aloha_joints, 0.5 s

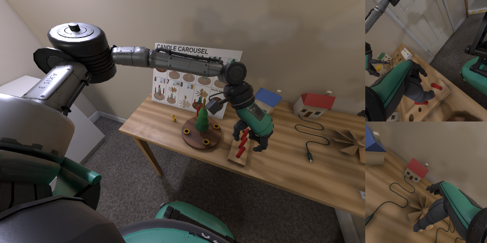R joints 101 75 -95 91 78 -52 20, 583 -419 133, 0 -1 -100, 100 0 0, 96, tips 15 -12 123, 21 106 124, 4 107 125, -13 107 122, -28 104 102. L joints 107 29 -104 103 125 -49 -52, 391 -61 121, -1 -5 -100, 34 94 -5, 28, tips 15 -17 124, 15 -77 125, 7 -44 74, -10 -40 66, -21 -39 60. Torso joints 226. Base. Head 23 42. Camera 138 32 472, 58 29 -76, 38 -92 -6
[1.861, 0.511, -1.820, 1.803, 2.190, -0.860, -0.905, 0.29, 0.015, -0.017, 0.124, 0.015, -0.077, 0.125, 0.007, -0.044, 0.074, -0.010, -0.040, 0.066, -0.021, -0.039, 0.060, 1.757, 1.310, -1.662, 1.590, 1.365, -0.903, 0.353, 1.00, 0.015, -0.012, 0.123, 0.021, 0.106, 0.124, 0.004, 0.107, 0.125, -0.013, 0.107, 0.122, -0.028, 0.104, 0.102, 0.226, 0.000, 0.000, 0.000, 0.399, 0.737]

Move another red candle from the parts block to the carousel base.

[1.790, 0.496, -1.866, 1.777, 2.161, -0.793, -0.950, 0.17, 0.015, -0.024, 0.124, 0.015, -0.067, 0.125, 0.007, -0.044, 0.074, -0.010, -0.040, 0.066, -0.021, -0.039, 0.060, 1.751, 1.307, -1.666, 1.588, 1.363, -0.896, 0.355, 1.00, 0.015, -0.012, 0.123, 0.021, 0.106, 0.124, 0.004, 0.106, 0.125, -0.013, 0.107, 0.122, -0.028, 0.104, 0.102, 0.229, 0.000, 0.000, 0.000, 0.398, 0.737]
